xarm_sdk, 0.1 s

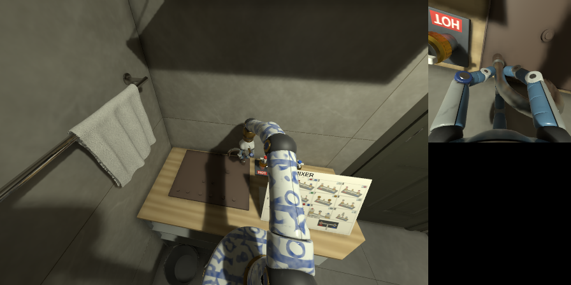R 664 85 91, -1 0 -100, 25 97 0, 15, tips 0 -17 146, 15 8 147, -12 7 147. Base. Camera 20 166 833, 70 13 -71, 18 -98 0
arm.set_servo_cartesian([664.0, 85.3, 90.7, 179.8, -0.4, 165.4])
arm.set_gripper_position(92)
arm.move_thumb(0.0, -16.6, 146.4)
arm.move_index(14.7, 8.1, 146.9)
arm.move_middle(-11.6, 7.2, 146.9)
base.move(0.0, 0.0, 0.0)

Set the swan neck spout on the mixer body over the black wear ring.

arm.set_servo_cartesian([664.0, 85.3, 91.2, 179.8, -0.4, 165.4])
arm.set_gripper_position(0)
arm.move_thumb(0.0, 3.9, 134.5)
arm.move_index(-13.1, -7.9, 127.4)
arm.move_middle(11.3, -7.0, 128.7)
